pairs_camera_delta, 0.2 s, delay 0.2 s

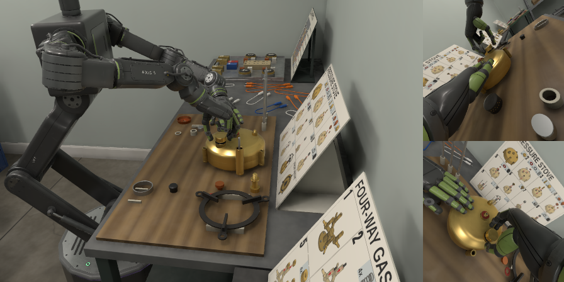R 26 -15 1085, 5 89 46, 99 -9 6, 40, tips 15 19 124, 24 74 125, 6 75 125, -10 40 66, -21 39 59. L 41 -23 1276, 14 99 7, -15 -5 99, 30, tips 55 -104 74, 27 -144 97, 4 -154 101, -18 -146 97, -40 -123 85. Base. Camera 601, -5 -88 -46

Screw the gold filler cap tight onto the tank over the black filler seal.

R: position x=+2 y=+1 z=-1 rotation rx=-1.4 ry=-26.7 rz=-13.6 grip=+1 thumb thumb_x=+0 thumb_y=+0 thumb_z=+0 index index_x=+0 index_y=+1 index_z=+0 middle middle_x=+0 middle_y=+0 middle_z=+0 ring ring_x=+0 ring_y=+0 ring_z=-1 little little_x=+0 little_y=+0 little_z=-1 | L: position x=-1 y=+13 z=+11 rotation rx=+4.1 ry=-0.8 rz=+1.4 grip=-15 thumb thumb_x=+0 thumb_y=+0 thumb_z=+0 index index_x=+0 index_y=+3 index_z=+2 middle middle_x=-1 middle_y=+29 middle_z=+23 ring ring_x=+0 ring_y=+1 ring_z=+1 little little_x=+0 little_y=+0 little_z=+0 | base forward=+0 left=+0 turn_left=+0.0
